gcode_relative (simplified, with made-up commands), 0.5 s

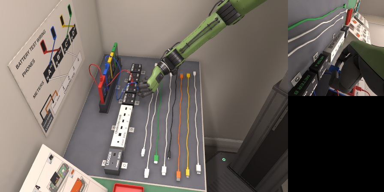R 360 -517 72, 64 -61 -47, 66 75 -6, 4, tips 19 32 107, 19 58 109, 7 45 63, -10 43 56. Base. Camera 794 96 824, -42 -54 -73, -79 61 0

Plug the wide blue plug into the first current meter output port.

G91 G1 X16.6 Y-15.6 Z-11.9 A-1.4 B-1.9 C-3.2 S0.0
M100 (thumb) 0.0 0.0 -1.0
